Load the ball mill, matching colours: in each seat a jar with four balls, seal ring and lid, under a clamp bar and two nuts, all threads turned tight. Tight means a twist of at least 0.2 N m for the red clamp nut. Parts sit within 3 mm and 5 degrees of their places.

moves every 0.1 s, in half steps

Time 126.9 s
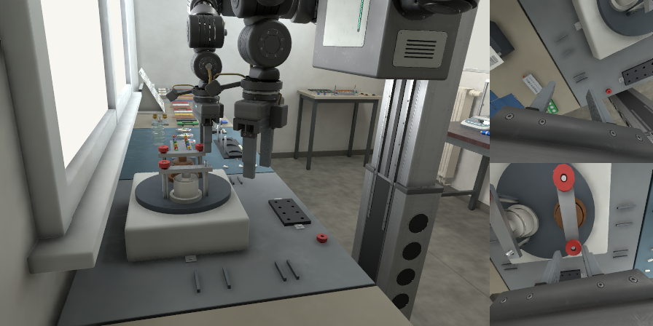C519 R478562469499600500466499594037e470463521 L510549395500600500544500590060e527449345

R527500468
R509500457 L499500498
R488500458
R468500468
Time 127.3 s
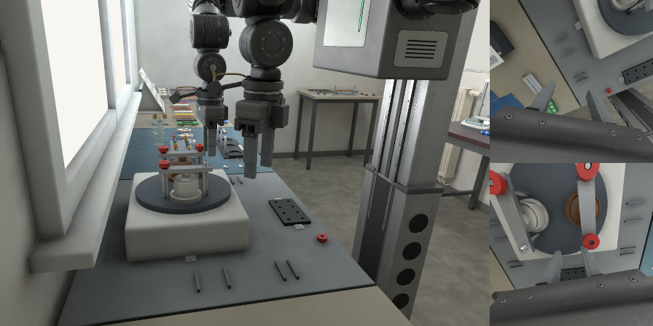C519 R480562461501600500466500594036e472464514 L510549395500600500544500590060e528449345

R454500482 L496502499
R453498499
R460500513
R471500533
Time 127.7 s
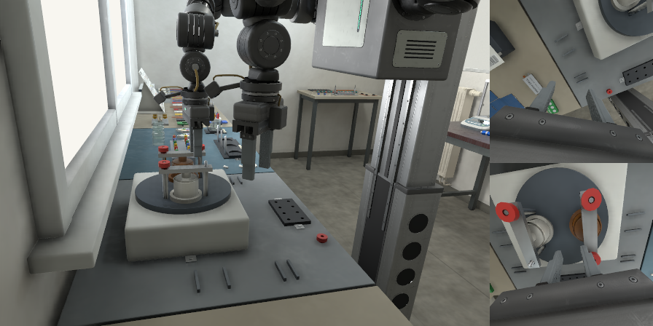C519 R471562460501600500466501594035e472464514 L509549394500600500544500590060e528449345

R488498546
R512498542
R535500535
R549500520
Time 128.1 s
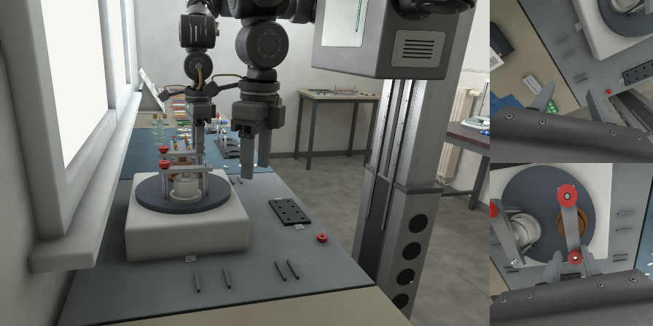C519 R474562468500600500466500594036e470464520 L509549395500600500544500590060e527449345

R546498506
R534500487
R525500468
R509500457e510496461 L499500498
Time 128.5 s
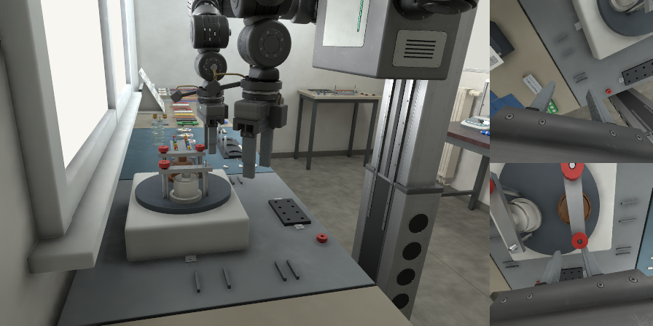C519 R481562465500600500466500594037e471465518 L509549395500600500544500590060e527449345

R488500458
R468500466 L499502498
R454500482
R449498498
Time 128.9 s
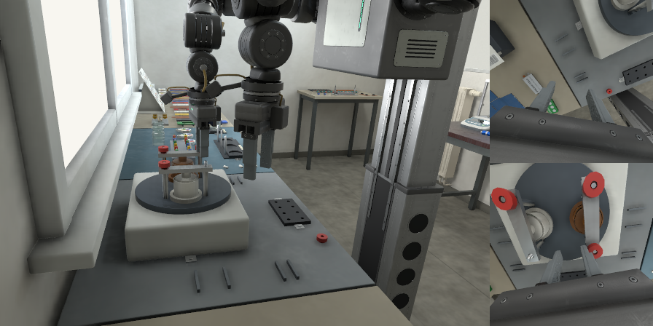C519 R475562459501600500466500594035e472464513 L510549394500600500544500590060e527449345

R455500511
R463500535
R480498549501496502500
R509498546500482500500
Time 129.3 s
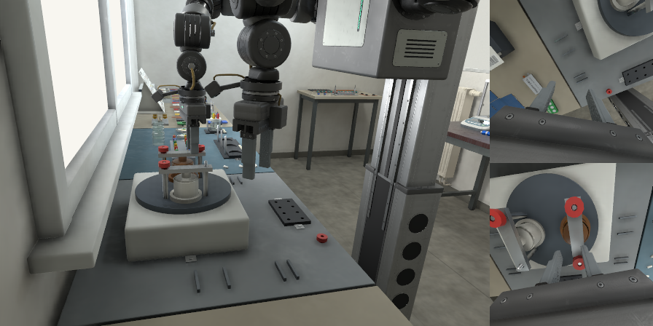C519 R469562466500600500464500593036e471463518 L509549395500600500544500590060e527449345

R528500535500464500500
R525500519500434500500
R511500503500406500500
R501500497500392500500e504470486
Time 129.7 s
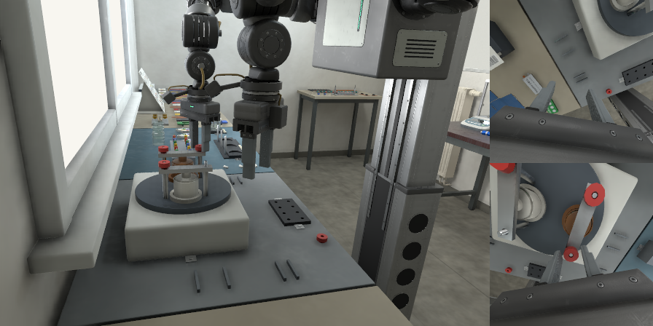C519 R474562469500600500421500561036e470460521 L509549395500600500544500590060e527449345

R500500500500396500500
R501500502500436500500
R501500502500476500500
hold
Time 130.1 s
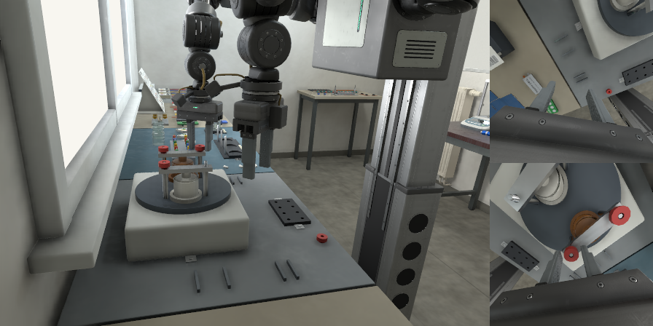C519 R474562469500600500403500526036e471457519 L509549395500600500544500590060e527449345

hold
R499498498500502500480
R500500500
hold
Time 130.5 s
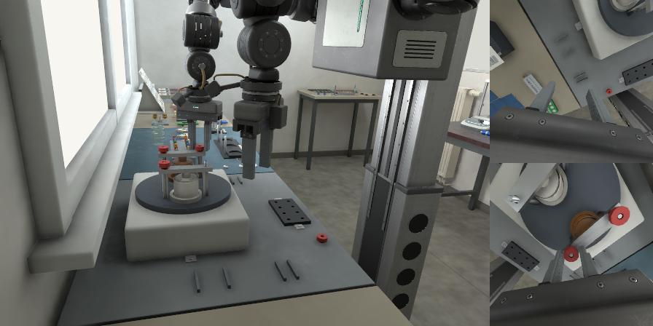C519 R474562469500600500404500526026e471457519 L509549395500600500544500590060e527449345

hold
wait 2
R500502500500506500500
R500502500500542500500
R500502500500584500500
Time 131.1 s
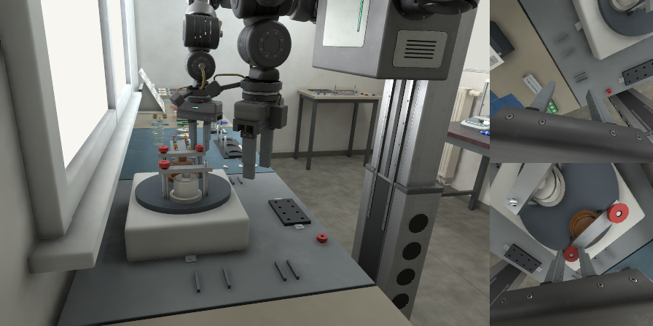C519 R474562469500600500407500538026e470458519 L509549395500600500544500590060e527449345

R500502500500604500500
R500502500500608500500
R500502500500608500500e496520508
R500502500500608500500
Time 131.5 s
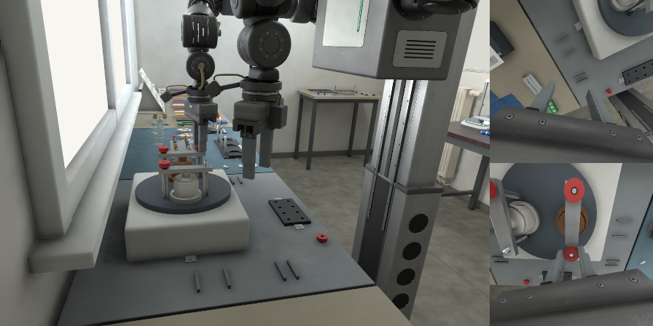C519 R474562469500600500459500591026e470463522 L509549395500600500544500590060e527449345

R500502500500608500500
R500500500500606500500
R500500500500608500500
R500500500500608500500e500516506
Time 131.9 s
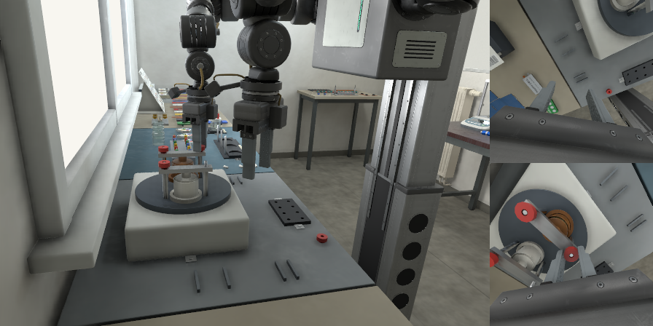C519 R474562469500600500537500593026e469468524 L509549395500600500544500590060e527449345

R500500500500606500500e500500500
R500500500500606500500
R500500500500606500500e500498500
R500500500500608500500e501492496
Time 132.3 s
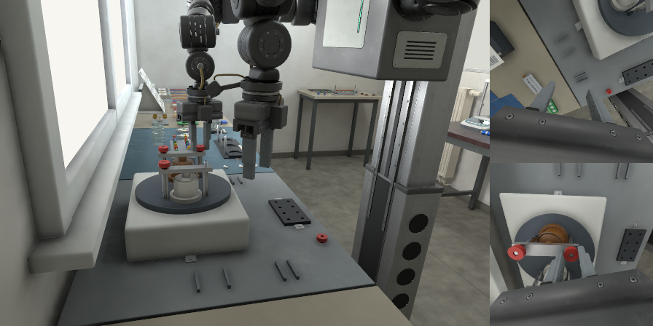C519 R474562469500600500592500540026e469469524 L509549395500600500544500590060e527450345

R500500500500608500500e500494494
R500500500500602500500e500498500
R500500500500566500500
R500500500500528500500
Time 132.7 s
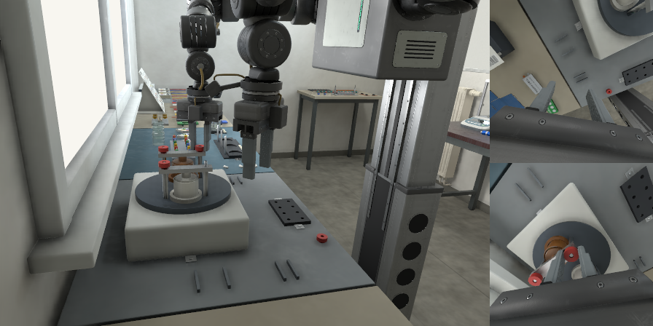C519 R474562469500600500597500477026e469468524 L509549395500600500544500590060e527449345

hold
hold
R500500500500546500500
R500500500500584500500e500500500
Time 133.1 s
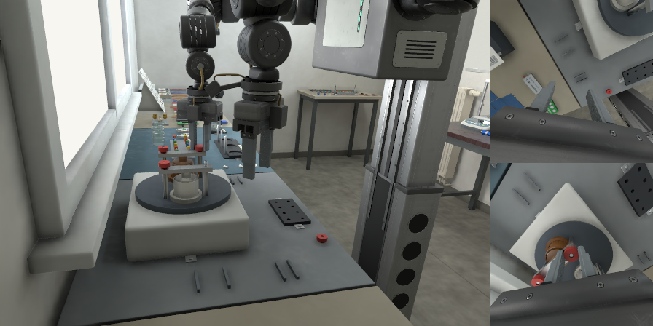C519 R474562469500600500596500472026e469469524 L509549395500600500544500590060e527449345

R501500502500566500500e500490500
R501500502500526500500
R500500500
hold
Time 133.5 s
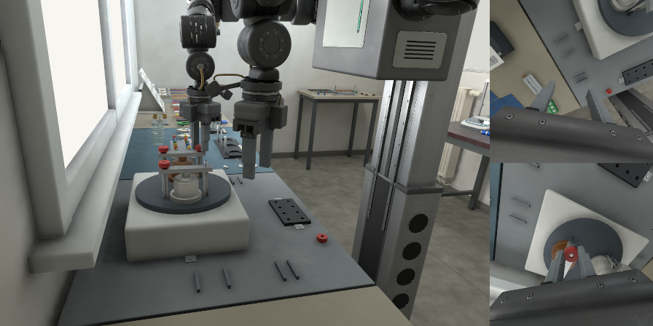C519 R474563469500600500578500438025e469468524 L509549395500600500544500590060e527450345

R500500500500506500500
R500500500500544500500
R500500500500578500500e500512506
R500500500500562500500
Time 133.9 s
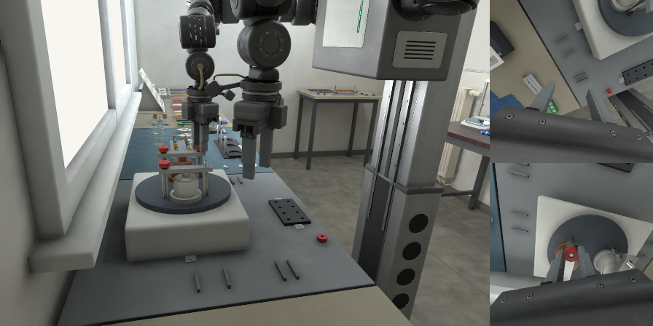C519 R474563469500600500558500419026e469469524 L509549395500600500544500590060e527450345

hold
hold
hold
R500500500500502500511
R501498502 L503500501500500500482
